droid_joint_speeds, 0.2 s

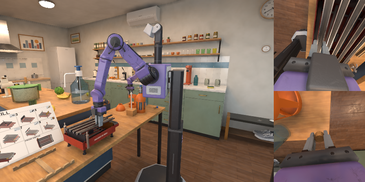R joints 108 57 30 61 106 68 -112, 520 -562 109, 0 0 -100, 99 -14 0, 30. L joints 148 23 -20 126 -26 -19 82, 358 398 140, 1 3 -100, 97 -23 0, 17. Torso joints 837. Base. Camera -172 1138 540, 33 -92 -20, -94 -33 -1

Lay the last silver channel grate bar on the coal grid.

[0.01, 0.01, -0.01, 0.02, -0.01, 0.00, 0.01, 0.79, -0.18, 0.01, 0.02, -0.04, -0.04, 0.16, -0.03, 1.00, 0.000, 0.000, 0.000, 0.00]
